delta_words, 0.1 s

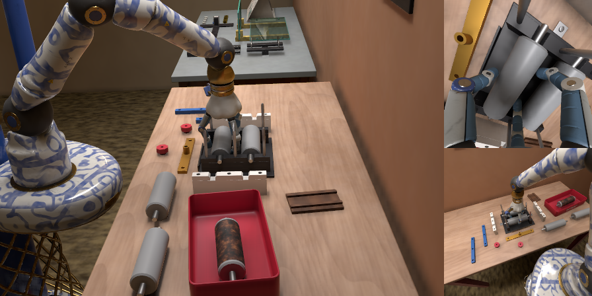R -23 576 1197, 1 99 11, 100 0 -6, 73, tips 0 -46 149, 39 21 147, -38 20 147. Base. Camera 627, -3 44 90, 100 6 0

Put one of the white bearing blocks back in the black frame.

R up 27 away 1 tipaway 0 open 14t500497497i506504499m493505499 B500500500
